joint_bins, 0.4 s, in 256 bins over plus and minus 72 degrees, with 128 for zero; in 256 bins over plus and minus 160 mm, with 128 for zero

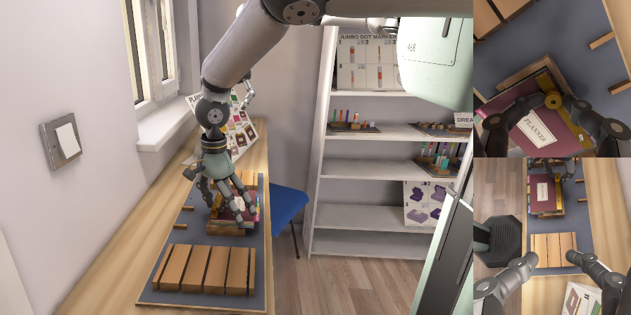R joints 102 62 -104 98 -62 32 133, 541 -245 263, 1 58 -82, 100 0 1, 31, tips 0 -25 145, 23 100 132, 0 24 147, -23 102 129. L joints 94 5 -123 75 -59 12 -54, 568 34 74, 0 0 -100, 81 -59 0, 18, tips 0 20 145, 23 -95 135, 0 -16 147, -23 -97 133. Torso joints 859. Base. Camera 473 642 455, 7 -92 -38, -100 -7 0

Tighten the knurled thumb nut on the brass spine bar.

128 128 128 128 128 128 128 63 128 128 128 128 128 128 128 128 128 128 128 128 118 132 146 124 113 116 200 52 128 132 128 128 127 127 128 124 128 128 127 128 128 128 128 128
